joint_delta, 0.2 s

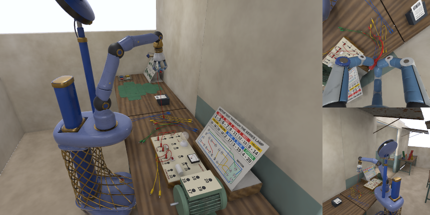R joints -40 17 2 69 -1 87 3, 422 317 481, 8 7 -99, 78 62 10, 7, tips 0 -15 132, 8 6 130, -5 8 128. Torso joints 585. Base. Camera 472 -1036 909, -3 88 -48, 100 3 1

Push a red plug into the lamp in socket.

R501486500448500528514493t500513490i491493493m505492495
